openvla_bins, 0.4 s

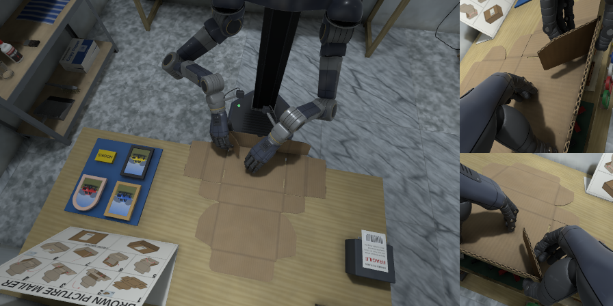R 7 -56 917, 38 45 81, -20 89 -40, 35, tips 16 25 123, 21 75 125, 4 76 125, -12 78 122, -27 81 109. L 112 20 912, 1 40 92, 82 -53 23, 88, tips 15 5 125, 21 -98 125, 4 -98 126, -12 -99 122, -28 -99 105. Base. Camera 1668, -2 -39 -92

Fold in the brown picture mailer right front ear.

133 131 127 123 127 127 78 128 137 127 128 123 127 128 126 127 128 122 128 128 122 128 128 128 128 128 128 128 228 128 128 128 128 128 128 128 128 128 128 128 128 128 128 128 128 128 128
